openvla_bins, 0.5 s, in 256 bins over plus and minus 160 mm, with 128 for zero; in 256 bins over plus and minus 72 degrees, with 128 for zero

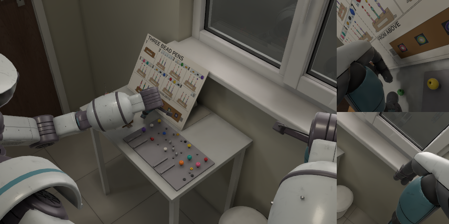R 345 142 811, -1 75 67, 64 -51 58, 119, tips 21 -14 152, 30 130 154, 6 130 155. L -110 -5 1604, -38 55 74, -22 73 -65, 10, tips 24 -36 133, 26 -80 135, 8 -54 92. Base. Camera 1823, 0 -74 -67

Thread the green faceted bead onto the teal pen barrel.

128 128 128 128 128 128 255 128 128 128 128 128 128 128 128 128 120 138 141 128 120 118 21 128 128 128 128 128 128 128 128 128 128 128 128
